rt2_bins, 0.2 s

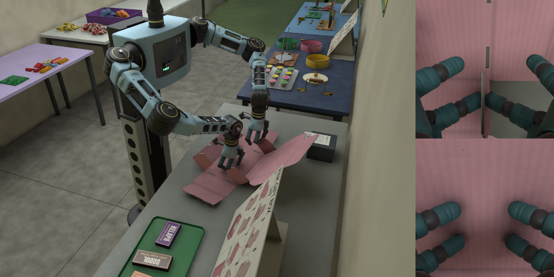R 422 -21 -1, 0 0 -100, -1 100 0, 39, tips 19 -27 112, 19 28 112, -19 28 112, -19 -28 112. L 459 133 61, 1 0 -100, -1 100 0, 60, tips 19 49 131, 19 -27 124, -19 -7 117, -19 7 117. Base. Camera 1005 -967 919, -49 66 -57, 81 58 -3

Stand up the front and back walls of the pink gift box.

0 128 128 128 128 128 128 148 128 128 128 128 128 128 128 128 128 128 128 128 115 125 117 128 128 128 120 128 128 128 128 128 128 128 128 128 128 128 128 128 128 128
